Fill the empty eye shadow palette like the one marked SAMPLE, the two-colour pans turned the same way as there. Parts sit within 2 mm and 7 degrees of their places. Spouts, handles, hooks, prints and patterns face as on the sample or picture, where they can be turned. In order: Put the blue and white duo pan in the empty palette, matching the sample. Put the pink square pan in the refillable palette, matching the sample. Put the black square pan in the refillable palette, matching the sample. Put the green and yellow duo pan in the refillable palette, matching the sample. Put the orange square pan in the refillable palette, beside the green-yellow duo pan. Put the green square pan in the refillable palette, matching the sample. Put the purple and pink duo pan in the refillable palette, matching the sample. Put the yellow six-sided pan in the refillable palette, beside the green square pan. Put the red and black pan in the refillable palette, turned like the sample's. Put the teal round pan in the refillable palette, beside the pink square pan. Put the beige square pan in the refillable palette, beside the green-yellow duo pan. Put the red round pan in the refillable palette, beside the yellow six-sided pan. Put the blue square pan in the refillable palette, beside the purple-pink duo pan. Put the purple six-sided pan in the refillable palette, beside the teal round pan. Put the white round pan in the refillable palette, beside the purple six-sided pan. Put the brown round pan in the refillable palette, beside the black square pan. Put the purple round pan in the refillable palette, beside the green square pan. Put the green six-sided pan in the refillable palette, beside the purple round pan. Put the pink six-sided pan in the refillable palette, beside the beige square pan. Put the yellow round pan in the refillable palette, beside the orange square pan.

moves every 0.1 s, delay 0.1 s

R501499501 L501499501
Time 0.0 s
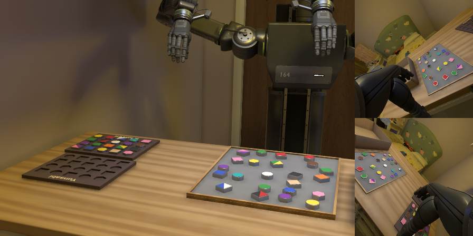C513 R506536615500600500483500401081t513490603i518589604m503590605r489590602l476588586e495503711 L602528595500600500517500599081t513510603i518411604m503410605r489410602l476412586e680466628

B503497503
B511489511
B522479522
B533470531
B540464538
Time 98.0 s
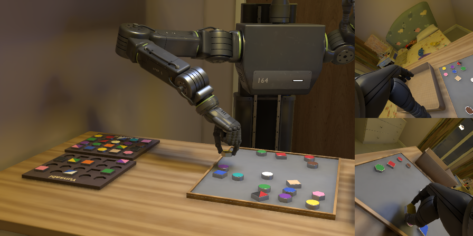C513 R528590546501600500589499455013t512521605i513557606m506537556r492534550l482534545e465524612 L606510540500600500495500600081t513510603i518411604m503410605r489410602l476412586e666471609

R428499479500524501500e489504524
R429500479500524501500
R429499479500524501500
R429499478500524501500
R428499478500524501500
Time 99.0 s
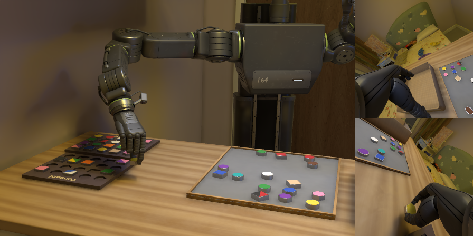C513 R470590528501600501542500409013t512521605i513557606m506537556r492534550l482534545e462527620 L606510540500600500495500600081t513510603i518411604m503410605r489410602l476412586e666471609

R449505484499522501500e506500485
R461508488500519502500e506503486
R474509492500514502500e504506489
R485508495500509501500
R494507498
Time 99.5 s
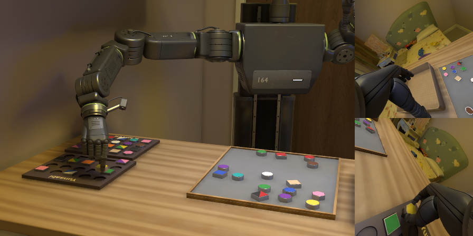C513 R454593524500600501518501402013t512521605i513557606m506537556r492534550l482534545e463528615 L606510540500600500495500600081t513510603i518411604m503410605r489410602l476412586e666471609

R499505499
R501503500499501501500
hold
hold
hold
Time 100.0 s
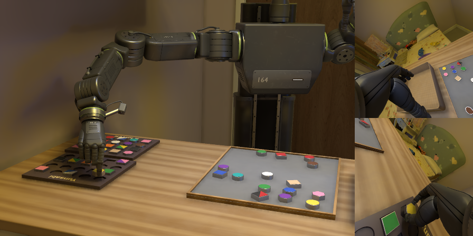C513 R453595523500600500516500401013t512521605i513557606m506537556r492534550l482534545e464528615 L606510540500600500495500600081t513510603i518411604m503410605r489410602l476412586e666471609

hold
hold
hold
R502498502
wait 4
R501502501
R501505501
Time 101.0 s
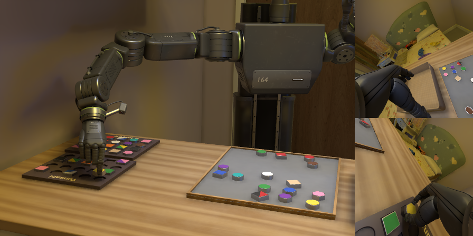C513 R453595523500600500516500401013t512521605i513557606m506537556r492534550l482534545e464528615 L606510540500600500495500600081t513510603i518411604m503410605r489410602l476412586e666471609

R501507501
R501506501
R501505501
hold
R501501502
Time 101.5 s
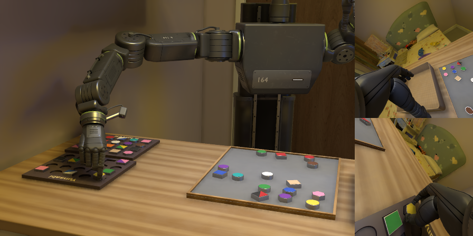C513 R454597523500600500516500401013t512521605i513557606m506537556r492534550l482534545e464529614 L606510540500600500495500600081t513510603i518411604m503410605r489410602l476412586e666471609

hold
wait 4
Rt500503499i500496499
Rt500499500i500499500
Ri500501500
Rt500499500i500502500
